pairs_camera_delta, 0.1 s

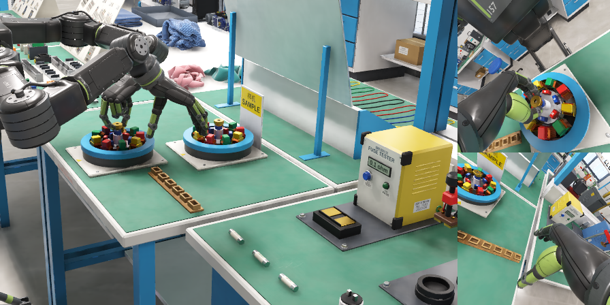R -121 -49 1539, -3 92 39, 93 -11 35, 96, tips 15 -12 123, 21 106 124, 4 106 125, -13 107 122, -28 104 102. L -302 -79 1839, -3 93 36, 82 -18 54, 20, tips 15 -28 124, 24 -63 125, 6 -63 125, -10 -43 56, -22 -42 51. Base. Camera 733, 3 -92 -38

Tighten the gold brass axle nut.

R: position x=+0 y=+0 z=+0 | L: position x=+0 y=+0 z=+0 rotation rx=-0.2 ry=+20.4 rz=+8.4 grip=-15 thumb thumb_x=+1 thumb_y=-16 thumb_z=-5 index index_x=-1 index_y=+6 index_z=-2 middle middle_x=+0 middle_y=+7 middle_z=-3 ring ring_x=+0 ring_y=+0 ring_z=+0 little little_x=+0 little_y=+0 little_z=+0 | base forward=+0 left=+0 turn_left=+0.0
